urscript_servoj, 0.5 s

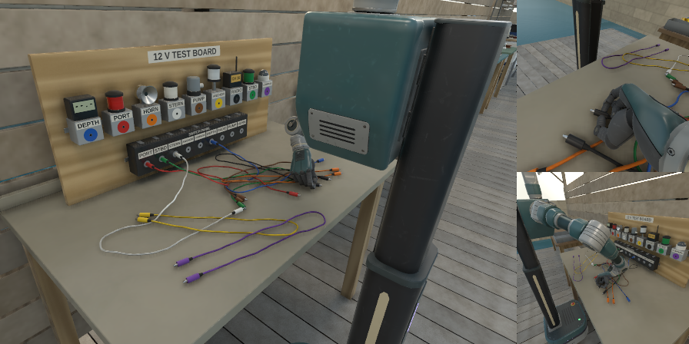R joints 62 66 -111 84 -58 72 79, 273 -338 -5, -41 -15 -90, -35 94 1, 1, tips 20 35 105, 20 57 107, 7 43 63, -10 41 57, -21 41 52. Torso joints 757. Base. Camera -170 574 557, 53 -71 -46, -78 -62 5
servoj([1.0852, 1.1542, -1.9303, 1.4579, -1.0180, 1.2629, 1.3744])
rq_move(254)
set_thumb([0.020, 0.035, 0.105])
set_index([0.020, 0.057, 0.107])
set_middle([0.007, 0.043, 0.063])
set_ring([-0.010, 0.041, 0.057])
set_little([-0.021, 0.041, 0.052])
set_torso([0.757])
set_base([0.000, 0.000, 0.0000])

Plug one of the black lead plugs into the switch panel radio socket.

servoj([1.1669, 1.2027, -1.9253, 1.5785, -1.1072, 1.3315, 1.4359])
rq_move(255)
set_thumb([0.022, 0.061, 0.088])
set_index([0.025, 0.032, 0.089])
set_middle([0.007, 0.045, 0.062])
set_ring([-0.011, 0.043, 0.056])
set_little([-0.022, 0.042, 0.050])
set_base([0.000, 0.000, -0.0003])
